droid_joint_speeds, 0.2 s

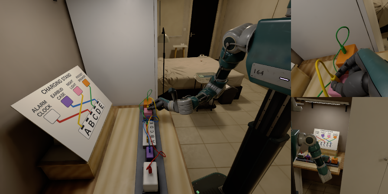R joints -16 23 -14 119 -51 -86 156, 421 -338 119, 85 -31 -43, -35 -93 -2, 1, tips 18 37 124, 16 60 126, 7 45 63, -10 43 56, -22 42 50. Torso joints 843. Base. Camera 629 282 556, -25 -84 -49, -95 31 -5

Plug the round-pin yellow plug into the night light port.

[-0.05, 0.04, -0.03, 0.08, -0.01, -0.06, 0.02, 0.98, -0.003, -0.008, -0.003, 0.003, 0.007, 0.000, 0.000, 0.000, 0.000, 0.000, 0.000, 0.000, 0.000, 0.000, 0.000, 0.005, 0.000, 0.000, 0.00]
